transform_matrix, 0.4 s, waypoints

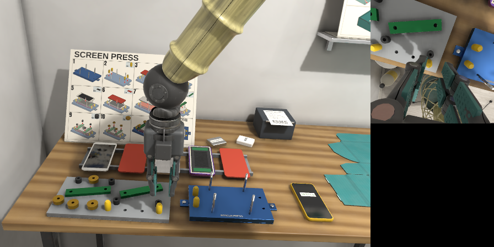R 668 -9 94, 0 0 -100, -48 -88 1, 28. Base. Camera 172 249 533, 76 -47 -46, -49 -87 7
matrix: 0.876 -0.482 -0.004 0.668 -0.482 -0.876 -0.005 -0.009 -0.001 0.006 -1.000 0.094; gripper: 0.028
base: 0.000 0.000 0.000

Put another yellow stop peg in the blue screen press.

matrix: 0.876 -0.482 -0.004 0.667 -0.482 -0.876 0.001 -0.001 -0.004 0.001 -1.000 0.076
